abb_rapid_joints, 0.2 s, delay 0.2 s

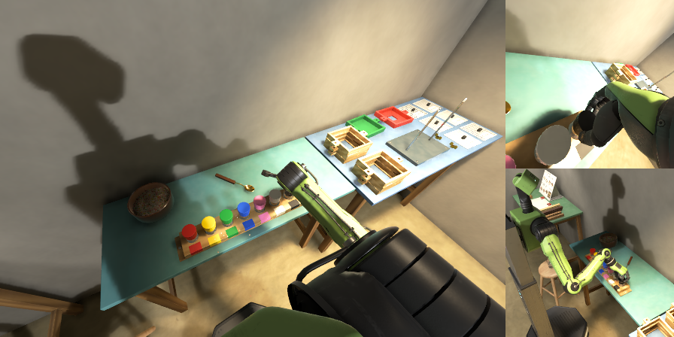R joints -3 34 116 -95 66, 423 -385 85, 1 0 -100, 51 -86 1, 37, tips 16 19 124, 23 72 125, 6 71 124, -10 43 56. Torso joints 750. Base. Head -30 49. Camera 115 -38 702, 57 -33 -75, -50 -87 0
MoveAbsJ [-2.9,33.8,116.3,-95.4,66.5], vmax, fine, tool0;
g_MoveTo 37.1;
Set_thumb [15.5,19.2,124.1];
Set_index [23.3,71.9,124.9];
Set_middle [5.7,70.8,124.0];
Set_ring [-9.8,42.6,56.0];
Set_torso [749.5];
Set_base [0.0,0.0,0.0];
Set_head [-30.1,49.0];

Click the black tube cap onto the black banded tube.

MoveAbsJ [-2.2,33.7,116.5,-97.5,67.2], vmax, fine, tool0;
g_MoveTo 22.3;
Set_thumb [18.3,47.4,116.3];
Set_index [21.8,57.5,121.4];
Set_middle [5.3,57.0,120.1];
Set_ring [-9.8,42.2,56.3];
Set_torso [748.7];
Set_head [-30.0,49.0];
